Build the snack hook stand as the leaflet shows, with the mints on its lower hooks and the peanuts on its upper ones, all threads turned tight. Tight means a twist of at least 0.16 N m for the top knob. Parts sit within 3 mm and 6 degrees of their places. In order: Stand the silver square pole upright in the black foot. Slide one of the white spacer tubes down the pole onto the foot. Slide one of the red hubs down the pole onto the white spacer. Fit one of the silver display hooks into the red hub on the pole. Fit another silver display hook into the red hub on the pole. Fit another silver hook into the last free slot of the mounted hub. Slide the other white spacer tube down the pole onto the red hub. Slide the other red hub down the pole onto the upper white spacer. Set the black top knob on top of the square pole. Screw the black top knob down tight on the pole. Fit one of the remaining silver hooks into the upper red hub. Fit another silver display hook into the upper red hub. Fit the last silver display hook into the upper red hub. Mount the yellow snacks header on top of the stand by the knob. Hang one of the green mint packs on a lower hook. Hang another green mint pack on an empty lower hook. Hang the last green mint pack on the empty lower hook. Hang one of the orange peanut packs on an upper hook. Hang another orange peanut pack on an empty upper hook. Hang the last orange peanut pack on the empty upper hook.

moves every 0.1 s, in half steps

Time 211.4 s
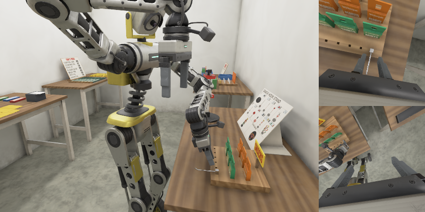C518 R508531376500600500453500412110e436472373 L552618421537593491476500403034e555554493

hold
L508520500
L516540498501498501500
L518548498
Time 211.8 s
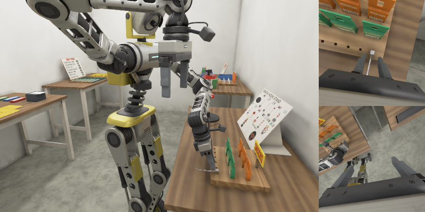C518 R508531376500600500453500412110e436472373 L554623421536593492477500403034e554555493

L517542497
L513534498
L508524497
L506514497
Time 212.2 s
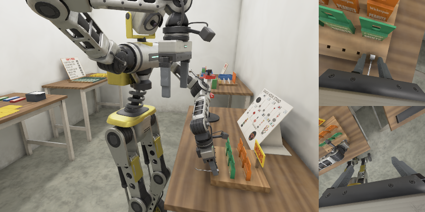C518 R508531376500600500453500412110e436472373 L557630420536593492477500403034e552558492

L503508500
hold
L501502501
L500500500500500500466
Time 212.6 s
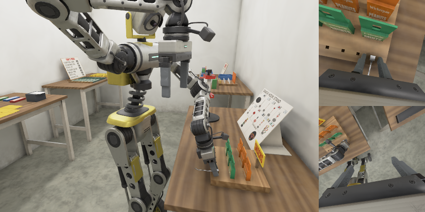C518 R508531376500600500453500412110e436472373 L557631420536593492477500403034e551558492

hold
hold
L500500500
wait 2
L500486500
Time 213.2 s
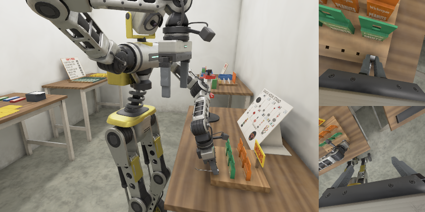C518 R508531376500600500453500412110e436472373 L557630420536593492477500403013e551558492

L500470500e517484503
L500452500
L503440506
L516436532499506501500
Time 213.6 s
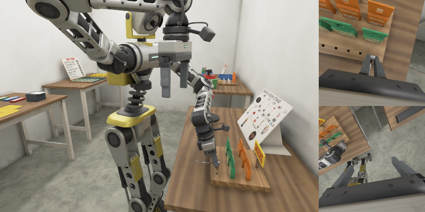C518 R508531376500600500453500412110e436472373 L557619421536593491477500403013e556554493

L531440560500512503500
L536442577501514504500e562470583
L537444580503516503500e556464585
L535444582501516501500e548464588
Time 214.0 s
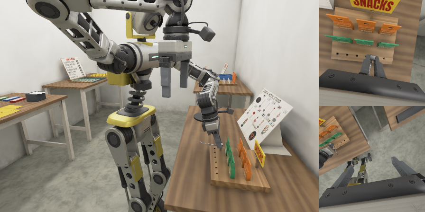C518 R508531376500600500453500412110e436472373 L565607438533594488466500406013e568548510

L534444583501516501500e540462594
L532444584501516501500e531460597
L529446584501516501500e523458597
L527446587501518501500
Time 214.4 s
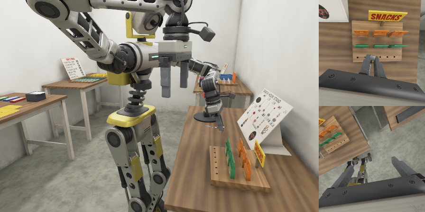C518 R508531376500600500453500412110e436472372 L571596454531594484456500410013e575540531

L525446589503518503500
L522448589503518503500
L518448587501518501500
L514450592501518501500
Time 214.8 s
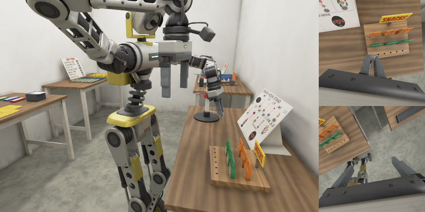C518 R508531376500600500453500412110e436472372 L576584473527594481444500417013e574530554

L513452593501516501500
L510452593501516501500
L507454593500516500500
L504454593500516500500
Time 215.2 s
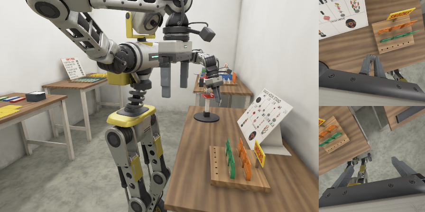C518 R508531376500600500453500412110e436472372 L578574494524595478434500425013e563521578

L503456595501516501500
L501456596503516500500
L499458596503516500500
L496460596501516501500
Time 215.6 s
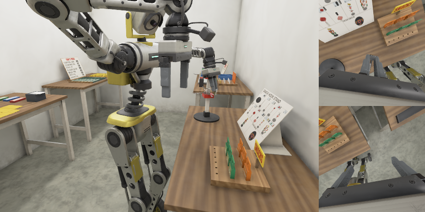C518 R508531376500600500453500412110e436472372 L578563517520595476424500435013e543512596

L497460598501516501500e395482545
L496460599501516501500e399492533
L494462598501516501500
L493462599503516500500
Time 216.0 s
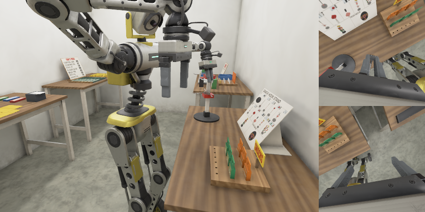C518 R508531376500600500453500412110e436472372 L577554538517595474417499444013e520508604

L493464599503516500500
L493466599503516500500
L493466599503516500500e449506501
L492468601503516500500e459510499
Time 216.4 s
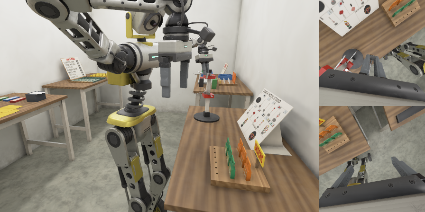C518 R508531376500600500453500412110e436472372 L575547558514595474412500453013e505508605

L493470602501518501500e473508499
L496470602501518501500
L499472602503518500500
L501476602503518500500
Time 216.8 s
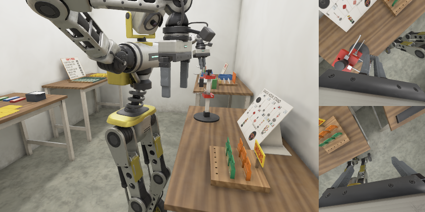C518 R508531376500600500453500412110e436472372 L574540583510596472406500466013e500509605

L506480603503520500500e514478500
L517488600500524500500e527462498
L531498594500526500500e547466498
L552516573499530499500e575488498
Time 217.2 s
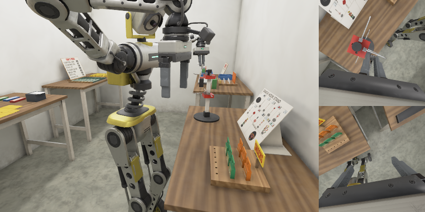C518 R508531376500600500453500412110e436472372 L577538602505595470402499481013e506504605

L570532546496530499500
L567538515496524499500
L551532494497514500500
L528518491500506500500
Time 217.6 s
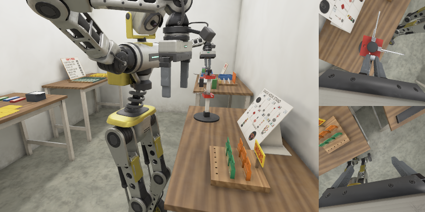C518 R508531376500600500453500412110e436472373 L589544607500594466400500499013e522505603

L510508496
hold
hold
hold
L503504497
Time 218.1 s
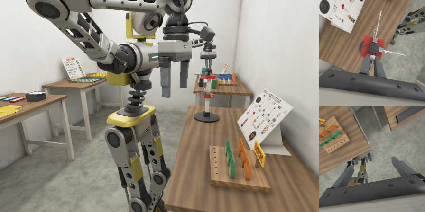C518 R508531376500600500453500412110e436472373 L591545606500594466400500499013e523506603

L503508497
L503510497
L501510499
L500510500
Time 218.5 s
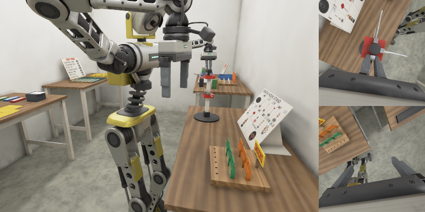C518 R508531376500600500453500412110e436472373 L591547606500594466400500499013e523506603

L500510500
L500508500
L500506500
hold
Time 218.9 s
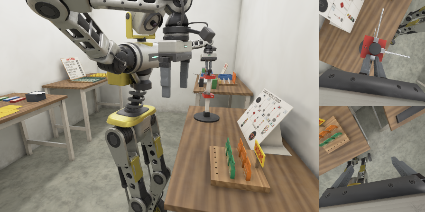C518 R508531376500600500453500412110e436472373 L591549606500594466400500499013e523506603

hold
hold
L500506500
L500512500
L500514500
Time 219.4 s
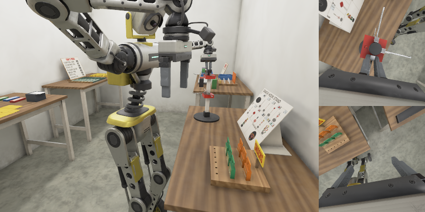C518 R508531376500600500453500412110e436472373 L591550606500594466400500499013e522506603

L500514500
L500512500
L500508500
L500504500
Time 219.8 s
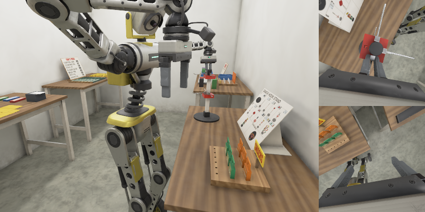C518 R508531376500600500453500412110e436472373 L591553606500594466400500499013e522506603

L500504500
hold
hold
L500504500500500500521
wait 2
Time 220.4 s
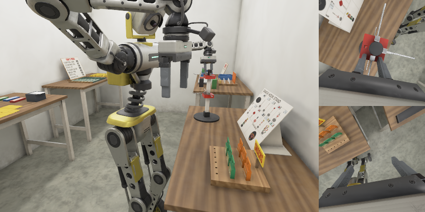C518 R508531376500600500453500412110e436473373 L591553606501594466400500499034e522506603

hold
L501494501
L502480507
L500464514
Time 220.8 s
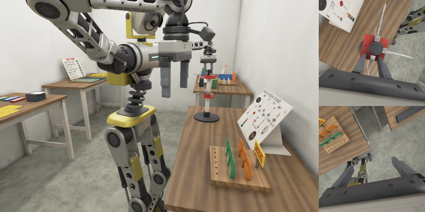C518 R508531376500600500453500412110e436472373 L591551606500594466400500499034e523506603

L499448518
L499442504
L497446475501500501500
L499460438501502501500e486480500
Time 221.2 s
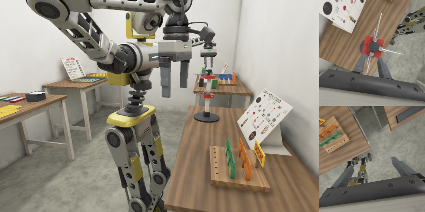C518 R508531376500600500453500412110e436472373 L591540606500594466400500499034e524505602

L502476409e482482502
L504494395497504500500e490498502
L510508392
L514520394497504500500
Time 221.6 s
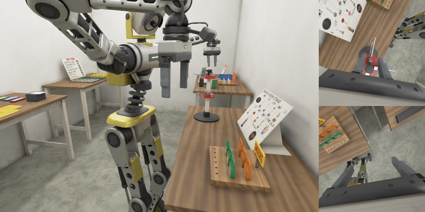C518 R508531376500600500453500412110e436473373 L592538585500594466400500501034e522504603

L514528394497504500500
L514534397497504500500
L514536399497506500500
L514538399497506500500
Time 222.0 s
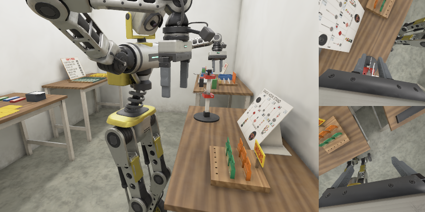C518 R508531376500600500453500412110e436473373 L595544562498594465400500505034e528505601

L514540399497504500500
L513542401497504500500
L510542401497504500500
L510540401499504499500
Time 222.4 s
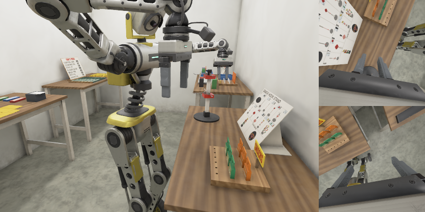C518 R508531376500600500453500412110e436473373 L598553540497593464400500508034e538509598

L510542401500504500500
L508542399500504500500
L507540401500504500500
L506540402500504500500e559528454
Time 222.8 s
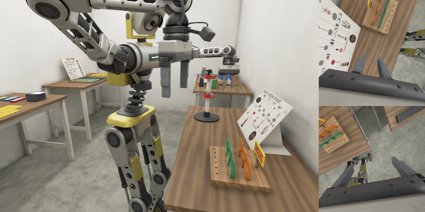C518 R508531376500600500453500412110e436473373 L599563518495593464401500512034e552516590

L504540401500504500500
L506538399
L506540399500502500500
L504540401500504500500
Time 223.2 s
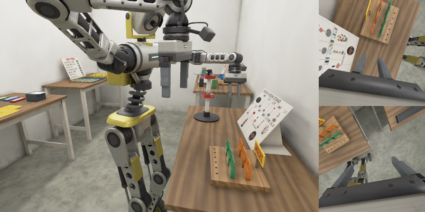C518 R508531376500600500453500412110e436472373 L600571496494593464401499514034e564523576

L504540401501504499500
L504540401501504499500
L506540399
L507540401500504500500
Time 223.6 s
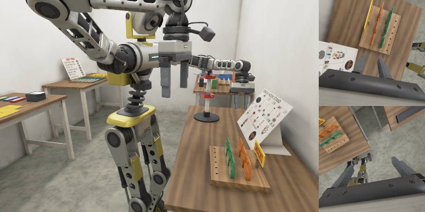C518 R508531376500600500453500412110e436472373 L601579477493594466401499517034e573531558

L507540401e524518409
L508542402500504497500
L511542402500504497500
L511544402500504500500
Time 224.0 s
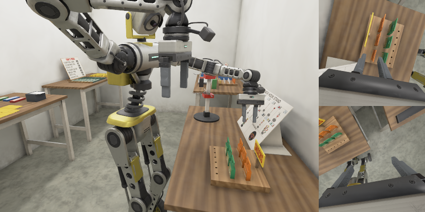C518 R508531376500600500453500412110e436472373 L603590453493594466402499520034e577535537

L513546404500504500500
L512540416500504497500
L510530435
L508518460499502499500
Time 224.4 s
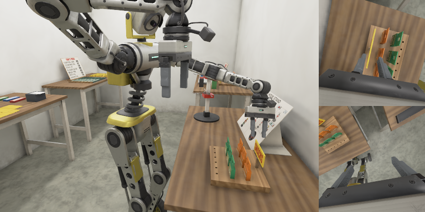C518 R508531376500600500453500412110e436472373 L605598436492594467403500523034e574538515

L504508484
hold
hold
hold
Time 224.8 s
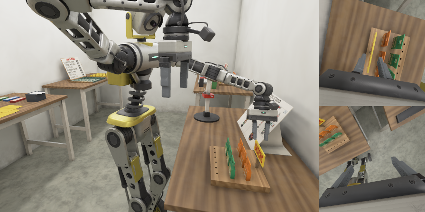C518 R508531376500600500453500412110e436472373 L606599433492594467403500523034e574539513

hold
L500520494
L498542487
L496548485
